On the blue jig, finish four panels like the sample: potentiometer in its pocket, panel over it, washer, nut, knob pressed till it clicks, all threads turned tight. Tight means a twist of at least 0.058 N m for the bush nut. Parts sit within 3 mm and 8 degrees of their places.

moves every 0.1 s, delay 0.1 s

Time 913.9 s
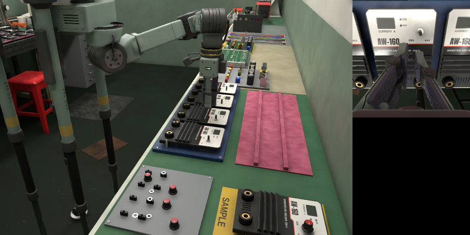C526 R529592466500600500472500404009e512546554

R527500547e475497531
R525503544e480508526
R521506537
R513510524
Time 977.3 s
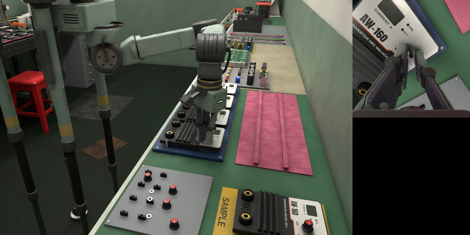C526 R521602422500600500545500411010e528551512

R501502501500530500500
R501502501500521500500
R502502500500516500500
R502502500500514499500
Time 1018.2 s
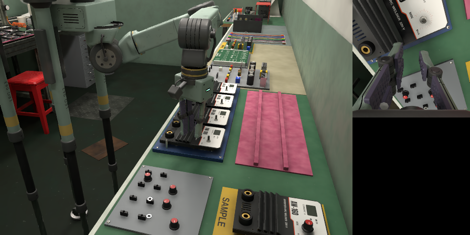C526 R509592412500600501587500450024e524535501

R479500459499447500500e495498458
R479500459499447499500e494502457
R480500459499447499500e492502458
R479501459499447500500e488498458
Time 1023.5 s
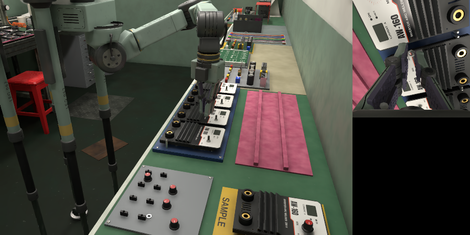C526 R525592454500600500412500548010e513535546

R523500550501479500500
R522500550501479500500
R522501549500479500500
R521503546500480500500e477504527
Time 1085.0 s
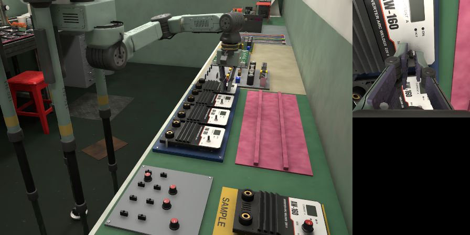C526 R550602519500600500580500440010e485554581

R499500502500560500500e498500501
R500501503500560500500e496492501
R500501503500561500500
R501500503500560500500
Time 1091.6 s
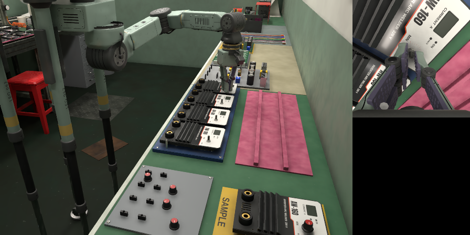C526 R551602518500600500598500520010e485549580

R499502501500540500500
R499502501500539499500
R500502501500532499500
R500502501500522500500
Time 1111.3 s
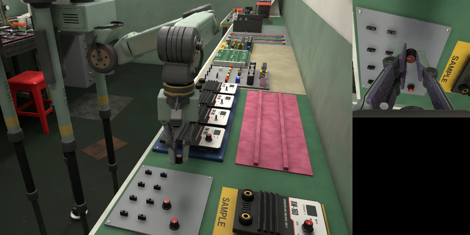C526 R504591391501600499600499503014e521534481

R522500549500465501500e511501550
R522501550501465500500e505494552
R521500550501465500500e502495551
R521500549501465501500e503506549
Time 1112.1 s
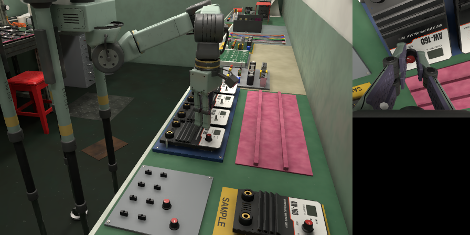C526 R523591433500600499548501588014e522535524

R521501549501465500500
R520502545501468500500e485501540
R517504540500472500500e490514534
R512508526500481501500e496517523
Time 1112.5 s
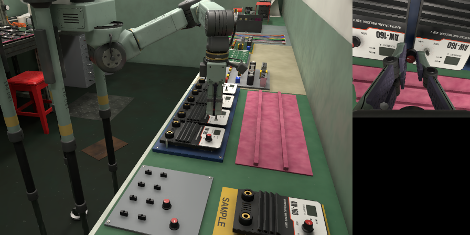C526 R531592452500600499503501600014e516536541

R506510513501490500500e499510511
R502507504501496500500e500502502
hold
hold
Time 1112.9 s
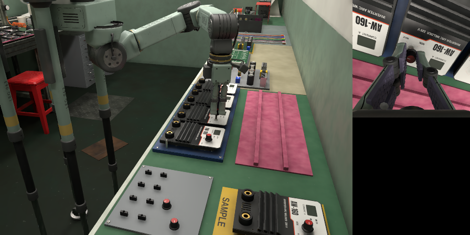C526 R532595455500600500494500600014e516538544

hold
hold
R501501499501500503500
R501502498502499507500
R502503498503499509500
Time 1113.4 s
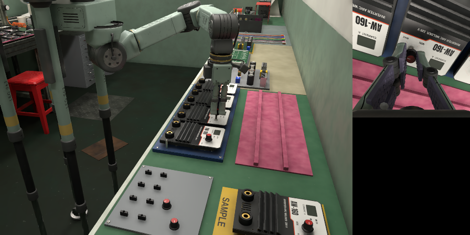C526 R533595455497600501494499600014e517539543

R502503499503500509500
R501503500
R500502500
R499501500500500500500
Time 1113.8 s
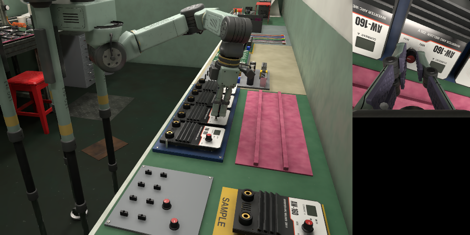C526 R533596455487599504493495600014e518540540

R498502501
R497502501
R497502501
R497503500499500497500
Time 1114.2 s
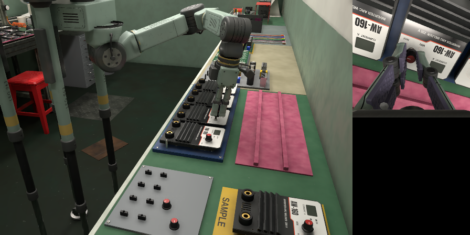C526 R533596455487599504493495600014e518540540

R498502500498500493500
R499502500497500491500
R500504500497500492500
R500504499498500495500
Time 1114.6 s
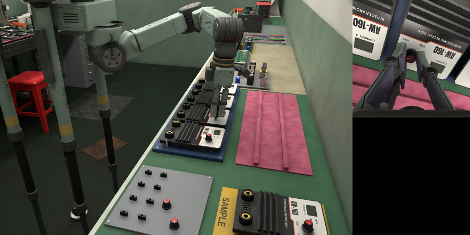C526 R532597455497600501493499600014e516539544

R500504499
hold
R500502500500500500500
hold
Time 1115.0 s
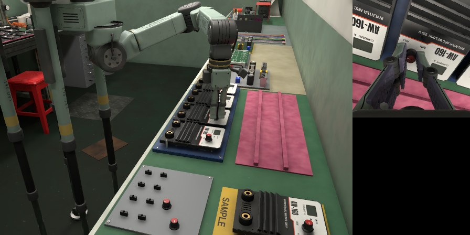C526 R532599455500600500493500600014e516539544

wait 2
R500502499
R501504499
R501506499
R501508499
R500510499
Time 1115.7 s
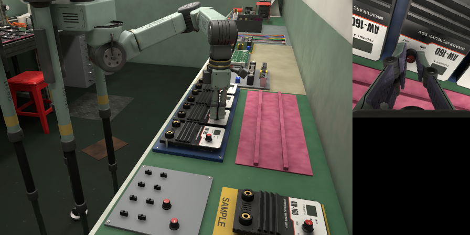C526 R532599455500600500493500600014e516539544

R500511499
R500513499
R501515499
R501501499
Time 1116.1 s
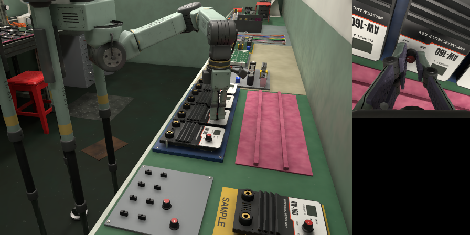C526 R532599455501600500493500600014e516539544

hold
hold
hold
hold
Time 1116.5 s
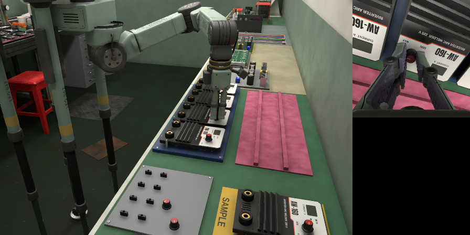C526 R532599455500600500493500600014e516539544

hold
R500500500
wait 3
R500500499500500500514
hold
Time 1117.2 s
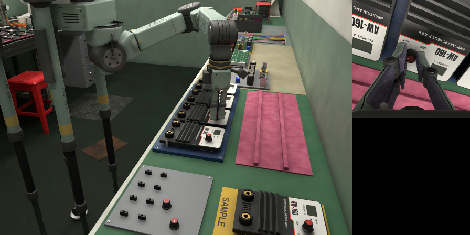C526 R532599455500600500493500600014e516539544

hold
hold
hold
R500493500
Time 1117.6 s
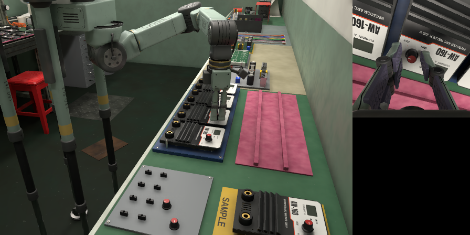C526 R532599455500600500493500600028e516539544

R500485499
R497483491500499500500
R492487480
R486493466500498500500
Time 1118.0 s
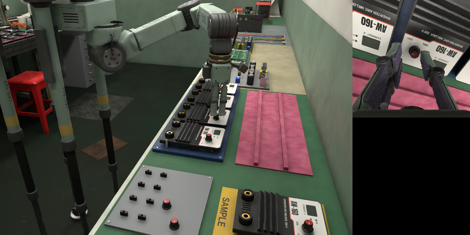C526 R531593451500600500492500600028e517536540

R481498455500498500500
R478500449500497500500
R478500447500497500500e514501449
R479500449500497500500e515513449
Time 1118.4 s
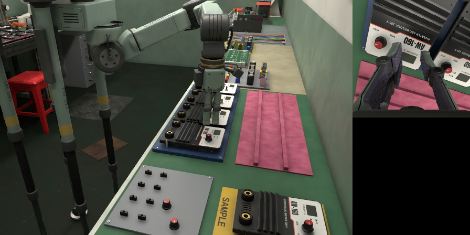C526 R522592431500600500488500599028e522533521

R479500450499497500500e511512449
R478500449499497500500
R478500449
R478500449500498500500
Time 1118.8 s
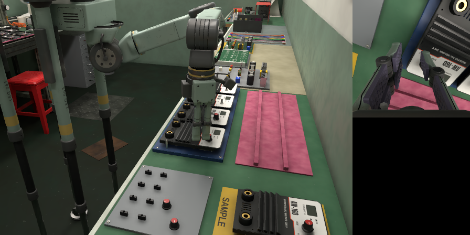C526 R513592409500600500484500599028e524535499

R478500448500497500500
R478500448499497500500
R479500449499497500500
R479501450499497499500
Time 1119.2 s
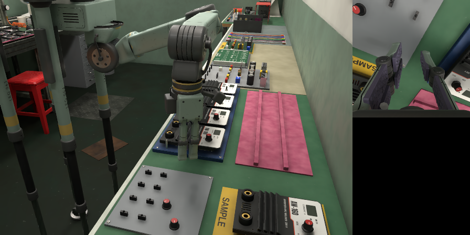C526 R503592385499600501479499598028e520535476

R478502449499497499500
R482510457499498500500
R486519465499498500500
R492523479
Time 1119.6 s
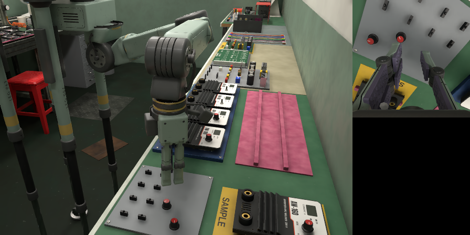C526 R496596369500600501477499597028e512538458

R497520491
R500513498
hold
hold
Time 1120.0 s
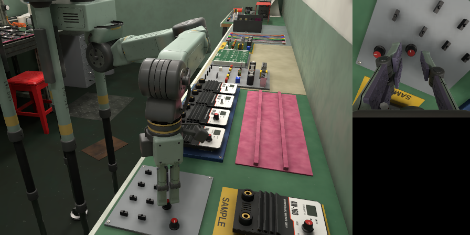C526 R495602367500600500476500597028e512541456

hold
R500507500
R501513500
R501515500
R500510500
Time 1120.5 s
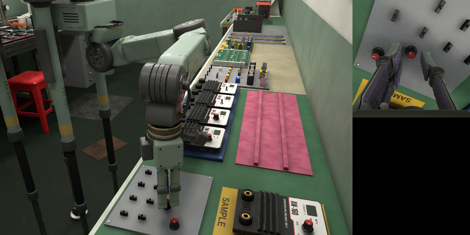C526 R495605367500600500476500597028e512543456

R499506500
hold
hold
R500500500500500500480
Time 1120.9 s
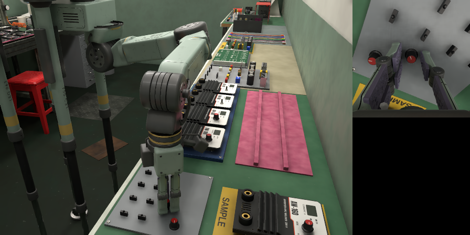C526 R495608367500600500476500597028e512544456

hold
hold
hold
hold
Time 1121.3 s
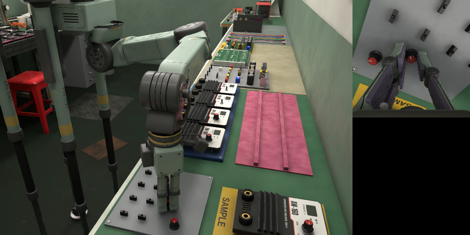C526 R495608367500600500476500597015e512544456

hold
hold
hold
hold
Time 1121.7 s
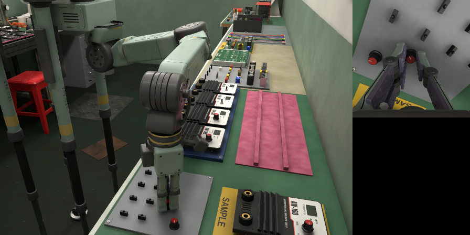C526 R495608367500600500476500597014e512544456

hold
R501485501
R501470503500499500500e499490504
R504462511500498500500
R508466520500497500500
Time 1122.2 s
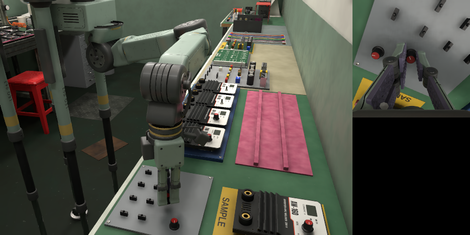C526 R496598369500600499475501597014e513540458

R513477533500495500500
R516489543501493500500
R519497549501492501500
R519499551501491501500
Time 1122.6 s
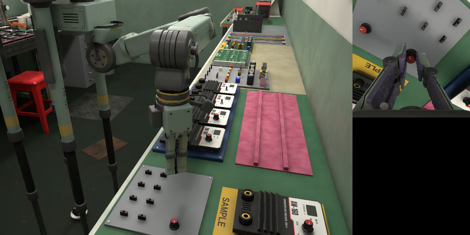C526 R501591383501600499468501595014e519534475

R519501551501491501500
R520501551501492500500
R520501552501492500500e510507551
R519500550501492501500e510517549
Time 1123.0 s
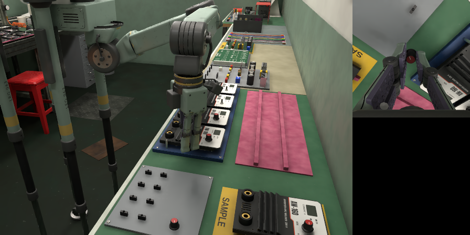C526 R509591404501600499456501590014e523533496

R520501550501491501500e506514550
R520501551501491500500
R519501552500492500500
R519500550500492500500
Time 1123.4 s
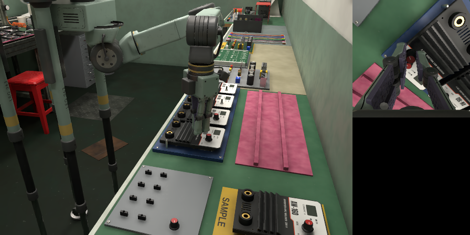C526 R517591425500600499445501584014e524537519

R520500550501492500500
R519500550501492500500e487505547
R519500550501492500500
R520501551501491500500
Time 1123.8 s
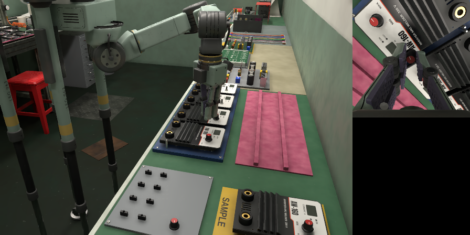C526 R525591446500600499436501577014e518539539

R520501551501491501500
R520500552500491500500e474499541
R519500550500492500500e473498538
R519500550501492500500e474501534
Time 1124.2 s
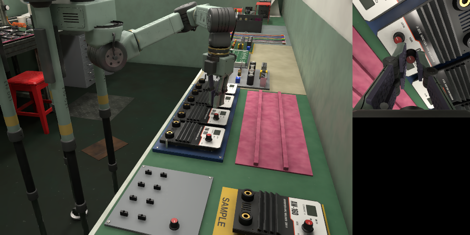C526 R534592468500600499427501568014e508539557

R518502546501493500500
R516505540500493500500
R510508526
R505510513501498500500
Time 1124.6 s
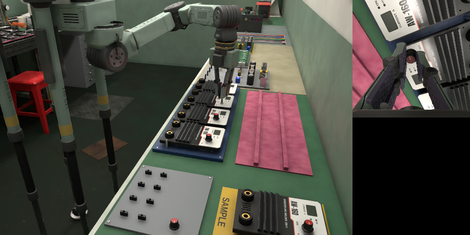C526 R541593486500600499420500560014e500542567

R501507504
hold
hold
hold
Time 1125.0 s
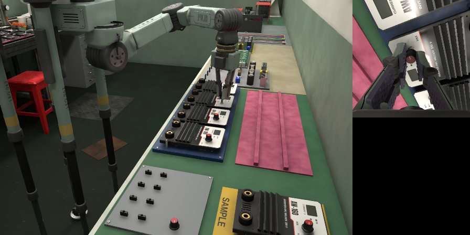C526 R541595488500600500420500560014e500542567

hold
R501501499501501504500
R502501499502503507500
R502502498502503509500
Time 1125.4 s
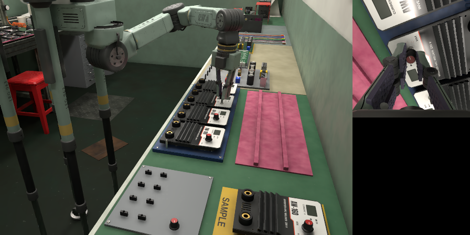C526 R542595488495600501421495561014e502542565

R502502499502501508500
R501502499502500505500
R500502500501500502500
hold
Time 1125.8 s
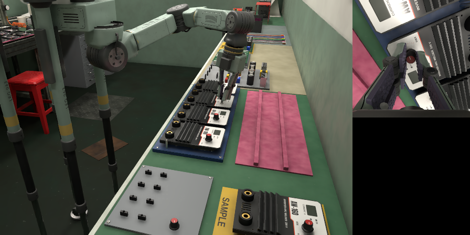C526 R542596487487599504422487562014e505543562

R498502501
R498502501
R497502501
R498503501499500497500
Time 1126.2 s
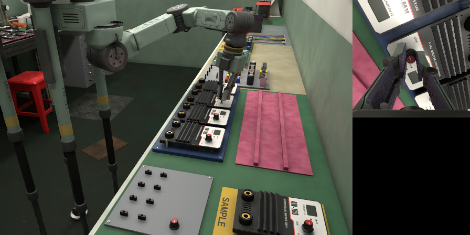C526 R542596487487599504422487562014e504543563

R499503500498500493500
R499502500497500491500
R499503500497500491500
R500504500
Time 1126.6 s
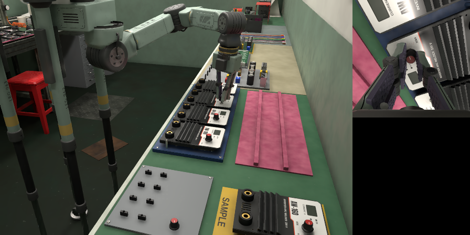C526 R541597488498600500422498562014e500543567

R500505500499500498500
hold
hold
hold
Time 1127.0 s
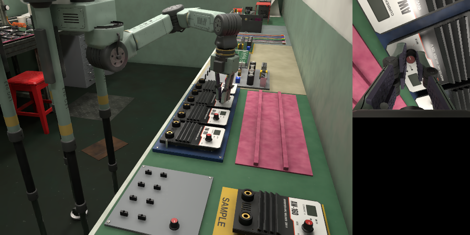C526 R541599488500600500421500562014e500544568

R501501499
R501504499
R501506499
R501508499
R501509499
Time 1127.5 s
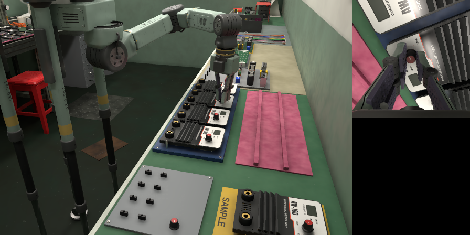C526 R541599488500600500421501562014e500544568

R501511499
R501513499
R501514499
R501501500
R501501499
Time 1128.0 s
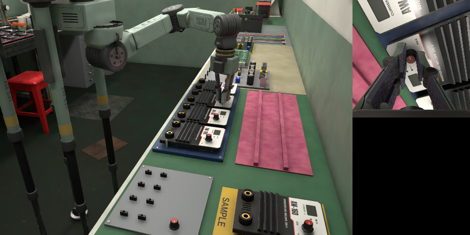C526 R541599488501600500421501562014e500544568

hold
hold
hold
hold
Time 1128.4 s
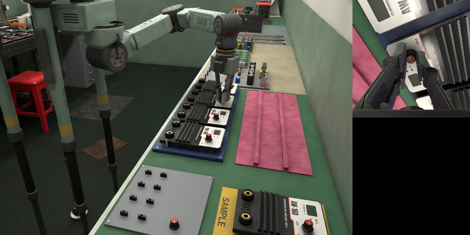C526 R541599488500600500421500562014e500544568

R500500500
hold
hold
hold
R500500500500500500513
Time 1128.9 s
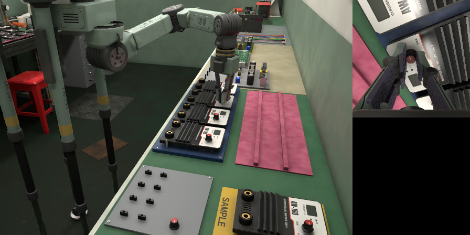C526 R541599488500600500422501562014e500544568

hold
hold
hold
R500500500
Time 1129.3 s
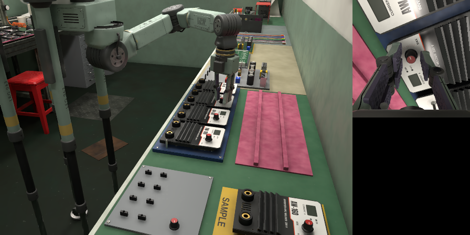C526 R541599488500600500422501562027e500544568

R500493499
R500484498
R498483489
R494488478
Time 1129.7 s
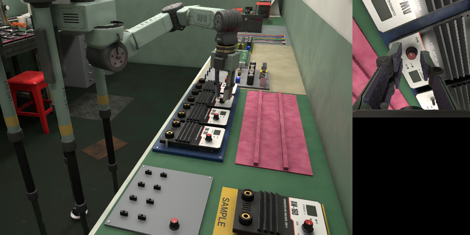C526 R541594485500600499422501562027e500541567

R489494464500499501500
R485497453
R483499448500498500500
R483500446e525492460
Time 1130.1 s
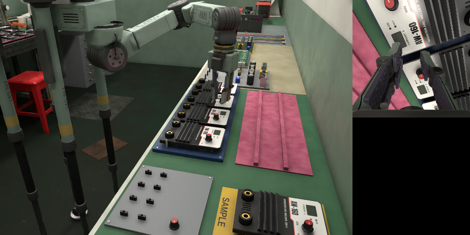C526 R535592465500600500420500560027e509536554

R484500448500499500500e523494459
R483500446500499500500e522494455
R483500447500498500500e519494454
R483500447
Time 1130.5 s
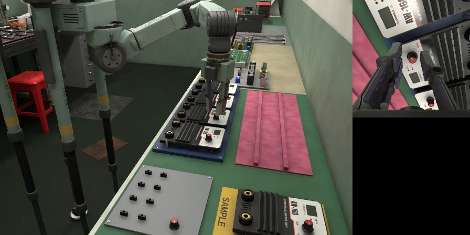C526 R528592446500600501419500559027e518533535

R484500447499499500500
R484500448499499500500
R483500448499498500500
R483500448
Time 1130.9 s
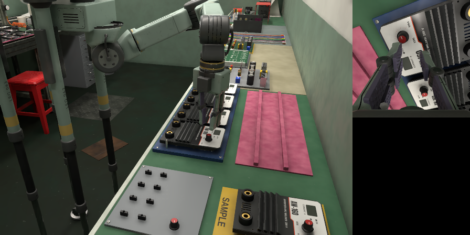C526 R521592424500600500418499557027e522531514

R483500447499499500500
R484500448499499500500e500503448
R484500447500498499500e497505447
R483500447
